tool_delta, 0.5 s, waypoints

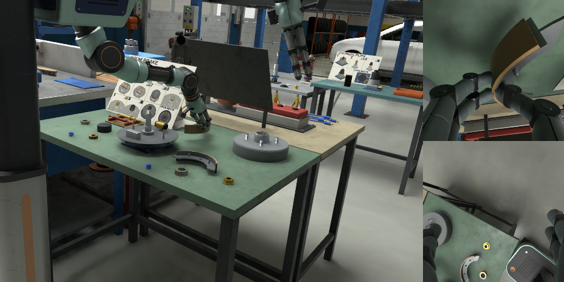R 218 86 926, 41 90 18, -12 25 -96, 126, tips 0 -75 146, 12 74 147, -12 74 147. L 0 423 1494, 31 84 45, -70 -12 71, 0, tips 0 9 145, 12 -8 146, -12 -6 146. Base. Camera 490, 3 31 95, 100 -8 0

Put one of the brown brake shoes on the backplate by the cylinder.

R500502499500500500500 L511544449500499500500t500473483i500522488m500521488 B500500500
